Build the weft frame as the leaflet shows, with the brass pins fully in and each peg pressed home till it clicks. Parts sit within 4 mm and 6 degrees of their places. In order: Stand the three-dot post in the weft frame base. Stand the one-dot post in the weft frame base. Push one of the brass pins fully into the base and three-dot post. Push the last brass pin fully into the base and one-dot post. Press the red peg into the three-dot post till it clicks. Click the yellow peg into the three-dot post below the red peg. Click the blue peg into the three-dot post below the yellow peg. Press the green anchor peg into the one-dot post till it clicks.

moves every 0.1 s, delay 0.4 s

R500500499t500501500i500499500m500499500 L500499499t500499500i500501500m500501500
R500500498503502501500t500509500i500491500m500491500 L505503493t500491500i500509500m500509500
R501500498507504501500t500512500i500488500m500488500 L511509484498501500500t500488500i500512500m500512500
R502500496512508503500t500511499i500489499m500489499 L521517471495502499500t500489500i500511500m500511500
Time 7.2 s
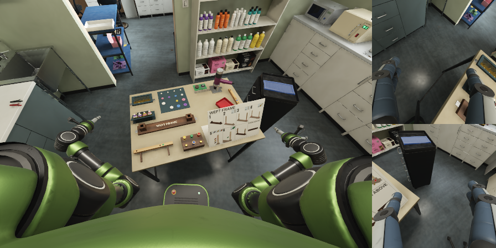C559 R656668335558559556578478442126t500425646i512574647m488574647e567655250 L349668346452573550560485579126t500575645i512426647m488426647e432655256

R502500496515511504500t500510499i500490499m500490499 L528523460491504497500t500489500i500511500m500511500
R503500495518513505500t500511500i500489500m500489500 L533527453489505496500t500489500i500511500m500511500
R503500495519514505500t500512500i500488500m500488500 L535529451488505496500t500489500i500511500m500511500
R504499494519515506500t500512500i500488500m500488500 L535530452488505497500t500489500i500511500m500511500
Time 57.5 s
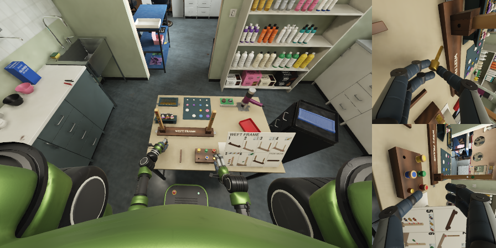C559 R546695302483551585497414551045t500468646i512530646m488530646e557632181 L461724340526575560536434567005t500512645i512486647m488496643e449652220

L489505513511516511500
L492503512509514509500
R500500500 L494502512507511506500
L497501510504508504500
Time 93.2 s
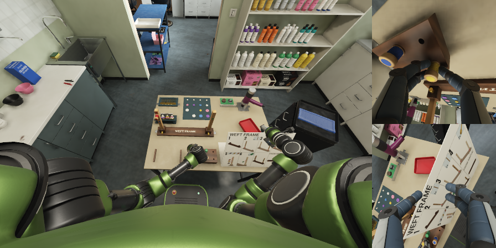C559 R613659327528587541547525415045t500468645i512531647m488530647e549656237 L523722326534590526416517551013t500515645i512485646m488486646e450656251

L500484499
L500480499
L500480499
L500484499
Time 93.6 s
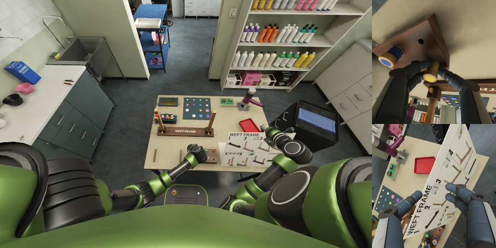C559 R613659326528587541547525415045t500468645i512531647m488530647e549656237 L523722326534590526416517551011t500514644i512486646m488487646e450656250

L500490499
hold
Lt500472485
L499499499
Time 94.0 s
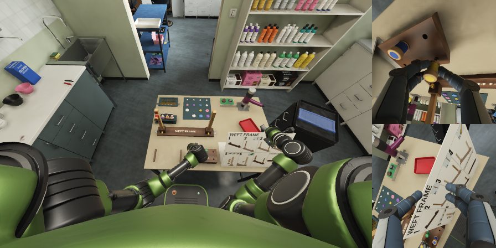C559 R613659326528586541547525415045t500468645i512531647m488530647e549656237 L523717326534590526416517551011t500514644i512485646m488487646e450656250

hold
hold
L496492499503499498500
L492485500508497497500
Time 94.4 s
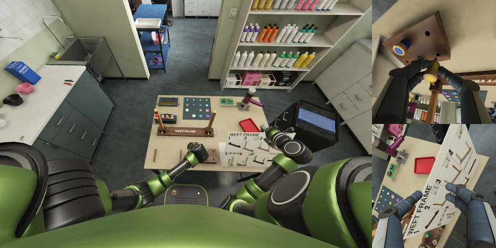C559 R613659327528587541547525415045t500468645i512531647m488530647e549656237 L523714326534590526416517551011t500514644i512485646m488487646e450656250

L486480501513495495500
L480480502517493493500
L474480504519493492500
L469481506520492491500
L465482507520492491500
L461483508521492491500
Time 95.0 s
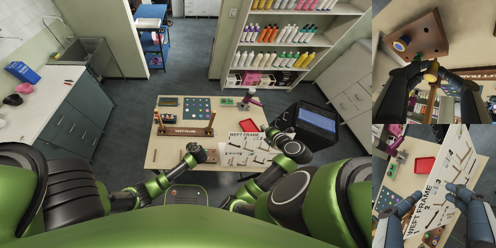C559 R612659327528587541547525415045t500468645i512531647m488530647e549656237 L521711326536587534415516550011t500514644i512485646m488487646e446656247

L458484510521492492500
L455484512521492492500t500473486i500525487
L453484513521492492500
L452485513521492492500
